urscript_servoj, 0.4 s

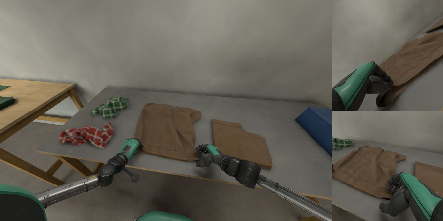R joints 16 63 -54 125 16 -35 85, 382 -103 54, 3 53 -84, 100 0 4, 48, tips 15 15 124, 21 78 125, 4 79 125, -13 79 121, -28 81 109. L joints -5 61 -43 119 -53 -36 102, 416 199 31, 55 -11 -83, -81 18 -56, 0, tips 12 -42 125, 22 -48 125, 2 -50 127, -13 -47 122, -28 -49 109. Torso joints 319. Base. Head 8 38. Camera 109 12 584, 75 11 -66, 14 -99 -1
servoj([0.2846, 1.0991, -0.9373, 2.1842, 0.2759, -0.6042, 1.4749]) # right
rq_move(126) # right
set_thumb([0.015, 0.015, 0.124]) # right
set_index([0.021, 0.078, 0.125]) # right
set_middle([0.004, 0.079, 0.125]) # right
set_ring([-0.013, 0.079, 0.121]) # right
set_little([-0.028, 0.081, 0.109]) # right
servoj([-0.0846, 1.0713, -0.7505, 2.0705, -0.9177, -0.6230, 1.7805]) # left
rq_move(255) # left
set_thumb([0.012, -0.042, 0.125]) # left
set_index([0.022, -0.048, 0.125]) # left
set_middle([0.002, -0.050, 0.127]) # left
set_ring([-0.013, -0.047, 0.122]) # left
set_little([-0.028, -0.049, 0.109]) # left
set_torso([0.319])
set_base([0.000, 0.000, 0.0000])
set_head([0.1385, 0.6642])

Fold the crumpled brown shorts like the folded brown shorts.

servoj([0.2742, 1.1191, -0.9309, 2.2007, 0.2749, -0.5982, 1.4838]) # right
rq_move(123) # right
set_thumb([0.015, 0.014, 0.124]) # right
set_index([0.021, 0.079, 0.125]) # right
set_ring([-0.013, 0.080, 0.121]) # right
servoj([-0.0849, 1.0715, -0.7508, 2.0712, -0.9176, -0.6240, 1.7797]) # left
set_thumb([0.020, -0.085, 0.102]) # left
set_index([0.019, -0.026, 0.114]) # left
set_middle([0.006, -0.036, 0.119]) # left
set_head([0.1382, 0.6622])
